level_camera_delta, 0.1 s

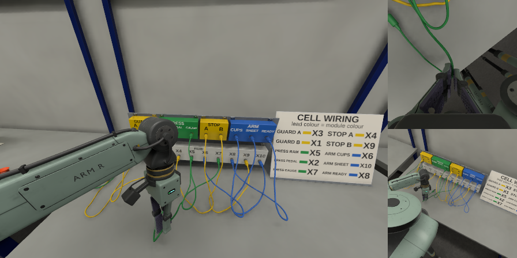R -76 377 185, 2 96 -27, 69 -20 -70, 4. Base. Camera 482, 0 46 89, 100 0 0

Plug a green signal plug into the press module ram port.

R505533494493496500496 B500500500
